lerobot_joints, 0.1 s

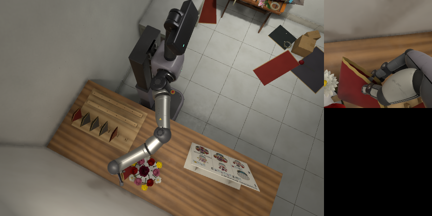R joints 110 54 -92 73 78 -69 21, 71 -689 230, 45 16 -88, -71 -52 -46, 4, tips 16 28 104, 18 45 106, 7 43 104, -10 40 102. Torso joints 830. Base. Camera 231 -488 1427, -9 21 -97, 90 44 1
{"j1.pos": 110.3, "j2.pos": 54.2, "j3.pos": -92.4, "j4.pos": 72.6, "j5.pos": 77.6, "j6.pos": -69.0, "j7.pos": 21.4, "grip.pos": 4, "thumb_x.pos": 15.7, "thumb_y.pos": 28.0, "thumb_z.pos": 104.4, "index_x.pos": 18.4, "index_y.pos": 45.0, "index_z.pos": 106.3, "middle_x.pos": 6.9, "middle_y.pos": 43.3, "middle_z.pos": 104.4, "ring_x.pos": -10.0, "ring_y.pos": 39.9, "ring_z.pos": 102.0, "t1.pos": 829.5, "forward.pos": 0.0, "left.pos": 0.0, "turn_left.pos": 0.0}

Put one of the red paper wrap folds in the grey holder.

{"j1.pos": 109.2, "j2.pos": 52.8, "j3.pos": -88.9, "j4.pos": 75.0, "j5.pos": 77.6, "j6.pos": -66.3, "j7.pos": 21.0, "grip.pos": 0, "thumb_x.pos": 14.6, "thumb_y.pos": 70.6, "thumb_z.pos": 76.4, "index_x.pos": 14.7, "index_y.pos": 15.2, "index_z.pos": 89.1, "middle_x.pos": 4.5, "middle_y.pos": 33.9, "middle_z.pos": 99.1, "ring_x.pos": -9.0, "ring_y.pos": 33.5, "ring_z.pos": 98.4, "t1.pos": 829.5, "forward.pos": 0.1, "left.pos": 0.0, "turn_left.pos": 0.0}
